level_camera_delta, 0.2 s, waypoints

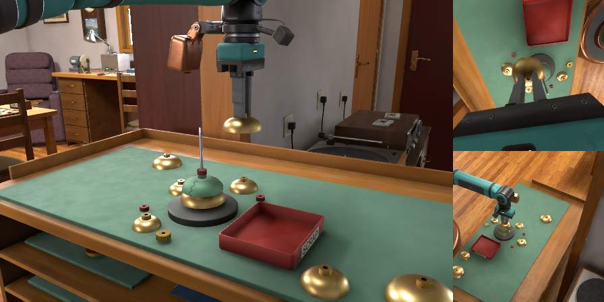R 27 129 705, -1 100 0, -43 0 -90, 15. Camera 341, 0 28 96, 100 1 0

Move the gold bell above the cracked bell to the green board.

R551547502501514499485
